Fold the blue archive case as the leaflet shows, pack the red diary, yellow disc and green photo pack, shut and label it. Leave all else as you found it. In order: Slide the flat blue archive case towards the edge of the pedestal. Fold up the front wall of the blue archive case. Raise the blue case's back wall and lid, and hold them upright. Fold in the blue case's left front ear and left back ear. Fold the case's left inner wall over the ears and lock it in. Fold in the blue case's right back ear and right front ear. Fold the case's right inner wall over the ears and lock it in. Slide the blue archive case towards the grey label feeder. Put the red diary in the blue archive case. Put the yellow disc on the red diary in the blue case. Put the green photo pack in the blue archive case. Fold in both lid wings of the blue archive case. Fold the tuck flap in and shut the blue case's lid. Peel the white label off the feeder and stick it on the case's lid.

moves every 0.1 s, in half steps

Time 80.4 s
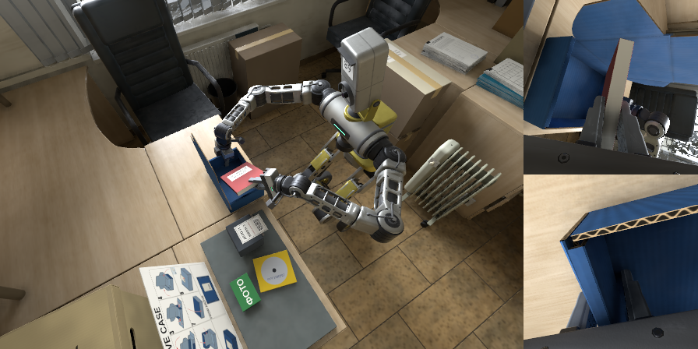C558 R444761431488599493551500414026e487713497 L479711375423550539469417546016e589693321

L458498544500510502500
L485498513
hold
L502496498504500502500
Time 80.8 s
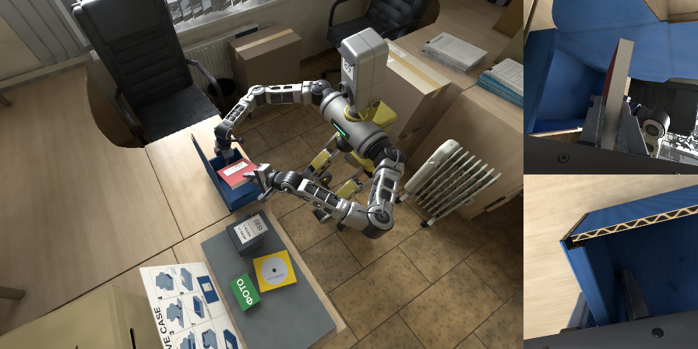C558 R444761431488599493551500414026e487714497 L476711379424550541471417547016e582692324

L502498500
hold
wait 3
R500498500
hold
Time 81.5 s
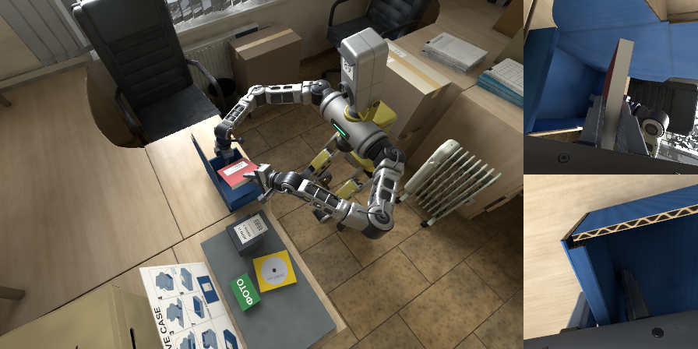C558 R444761431488599493551500414026e487714497 L476711379424550541471416546016e582692324

hold
hold
R502500500500500500483 L483524510500502500500
L466550519498502498500
L460560528496502498500
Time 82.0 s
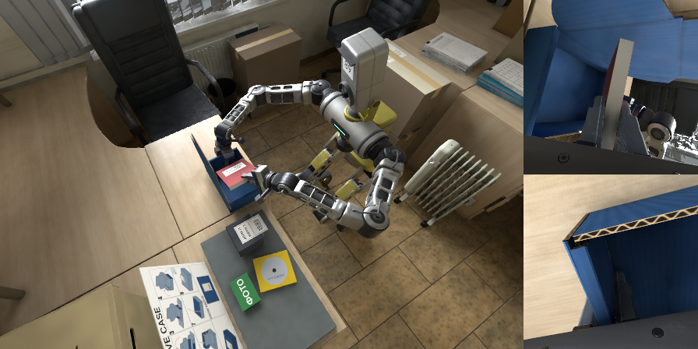C558 R444761431488599493551500414010e487713497 L473715380424550542470417547016e578694326

L465550533498502500500
L469546539500504500500
L472542541500502500500e458506528
L475536536500502500500e466502525
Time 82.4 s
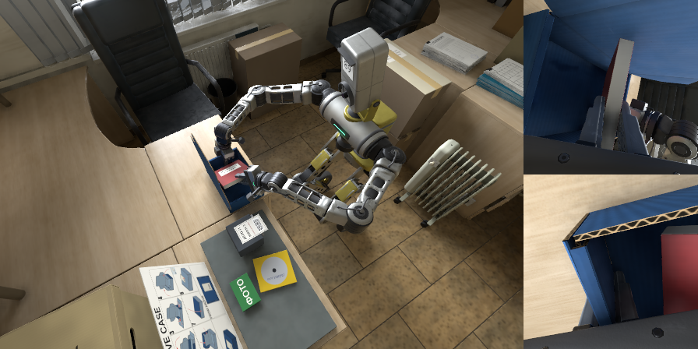C558 R444761431488599493551500414010e487713497 L465728389426552541470418550016e569698331

L481530530500502500500e472512521
L488530519
L493524513
L497514506
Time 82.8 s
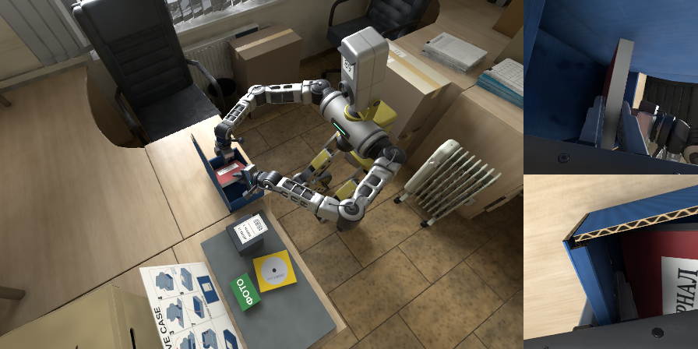C558 R444761431488599493551500414010e487713497 L462734394426553542470419550016e565700335

hold
hold
L502502500498500498540
L502502500498500498540
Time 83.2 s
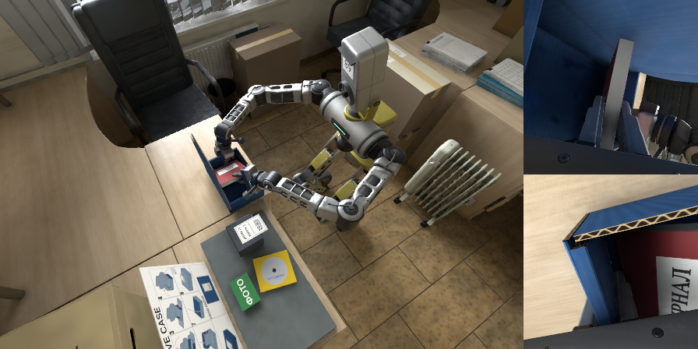C558 R444761431488599493551500414010e487713497 L462734394426553542471419550017e565700335

L500502500500500498540
L500500500502500500540
L500500500500500500540
L500498500500500500514
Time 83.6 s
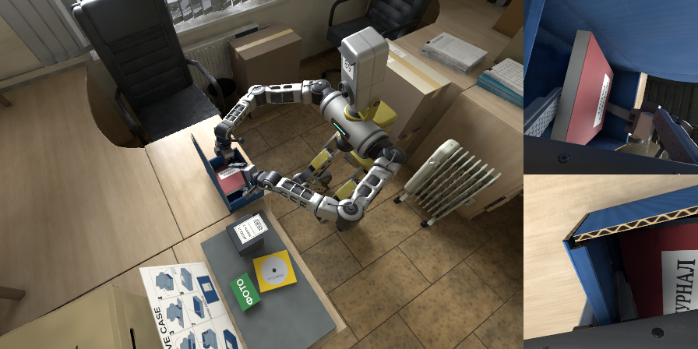C558 R444761431488599493551500414010e487713497 L462735394426553542470419550108e564701335

hold
hold
L500502502498500500500
L496508504489500495500
